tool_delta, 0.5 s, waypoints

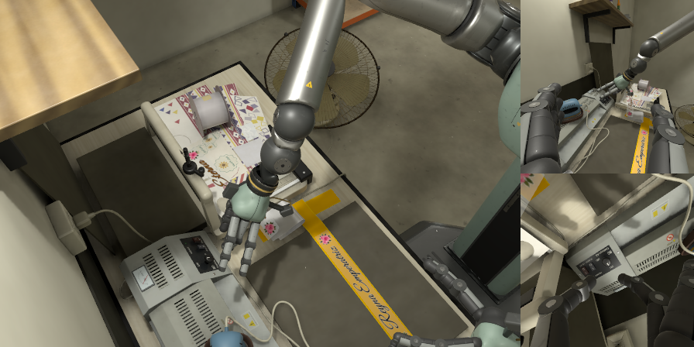R -94 903 455, -50 81 -31, 15 -27 -95, 31, tips 0 -25 144, 23 103 129, 0 24 146, -23 103 129. L 225 711 236, -86 7 50, 51 9 86, 126, tips 0 76 145, 23 -74 147, 0 -74 147, -23 -74 147. Camera 1052, -2 83 56, 100 2 0

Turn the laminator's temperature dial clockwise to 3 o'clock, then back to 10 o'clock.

R500500502500500504499t500500500i500500500m500500500r500500500 L500500500500500500500
